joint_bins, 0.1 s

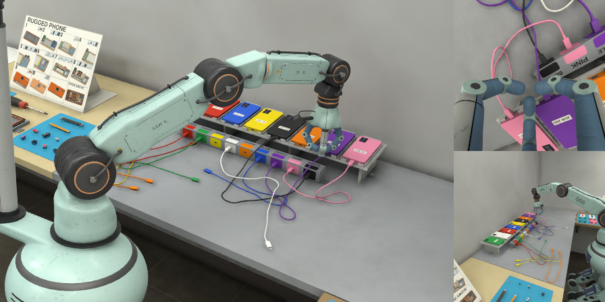R joints 34 55 39 2 83 -55, 525 -374 115, -11 0 -99, 93 36 -10, 15, tips 0 -15 132, 13 8 132, -14 8 132. Torso joints 226. Base. Camera -874 -842 1019, 74 41 -53, 48 -87 0

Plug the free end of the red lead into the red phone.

126 134 116 127 135 153 28 128 128 128 128 128 128 128 128 128 128 128 128 128
